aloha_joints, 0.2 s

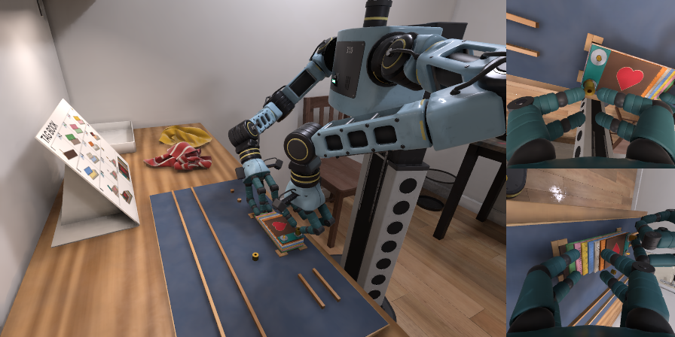R joints 45 -4 -71 69 -104 61 124, 364 218 44, -25 66 -71, -25 67 70, 28, tips 19 -22 131, 19 22 131, -19 22 131, -19 -23 131. L joints 19 89 -50 131 -104 69 -11, 286 313 49, -10 -7 -99, 58 -81 0, 13, tips 19 15 109, 19 -14 109, -19 -14 109, -19 14 109. Torso joints 723. Base. Camera 454 801 440, -8 -90 -43, -100 8 2
[0.327, 1.560, -0.868, 2.288, -1.823, 1.201, -0.199, 0.11, 0.019, 0.015, 0.109, 0.019, -0.014, 0.109, -0.019, -0.014, 0.109, -0.019, 0.014, 0.109, 0.781, -0.063, -1.236, 1.197, -1.817, 1.062, 2.171, 0.25, 0.019, -0.022, 0.131, 0.019, 0.022, 0.131, -0.019, 0.022, 0.131, -0.019, -0.023, 0.131, 0.723, 0.000, 0.000, 0.000]

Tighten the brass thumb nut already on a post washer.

[0.315, 1.592, -0.869, 2.296, -1.817, 1.093, 0.428, 0.12, 0.019, 0.014, 0.109, 0.019, -0.014, 0.109, -0.019, -0.014, 0.108, -0.019, 0.014, 0.108, 0.772, -0.072, -1.237, 1.182, -1.815, 1.048, 2.158, 0.30, 0.019, -0.027, 0.133, 0.019, 0.022, 0.131, -0.019, 0.022, 0.131, -0.019, -0.022, 0.132, 0.722, 0.000, 0.000, 0.000]
